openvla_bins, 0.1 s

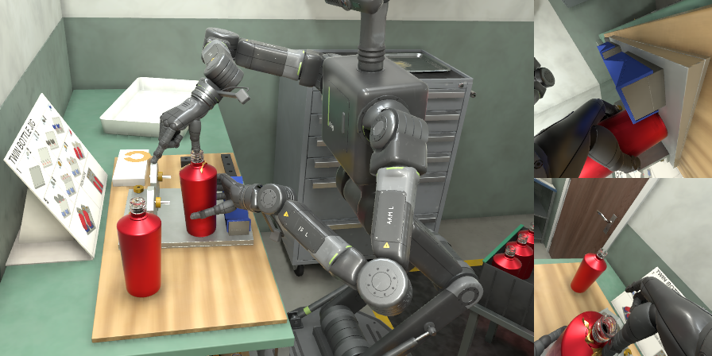R -205 -47 1219, -20 92 33, -72 9 -69, 71, tips 16 -11 123, 15 106 124, 6 44 74, -10 40 66, -22 39 59. L -169 67 1293, -96 26 5, 7 44 -89, 70, tips 16 -3 125, 21 -89 128, 4 -85 126, -12 -89 122, -28 -99 105. Base. Camera 762, 5 -89 -46

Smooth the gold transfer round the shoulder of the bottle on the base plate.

128 129 129 128 128 128 187 128 128 128 128 128 128 128 128 128 128 128 128 128 128 128 128 128 128 128 128 128 146 128 128 128 128 128 128 128 128 128 128 131 128 128 128 128 128 128 128
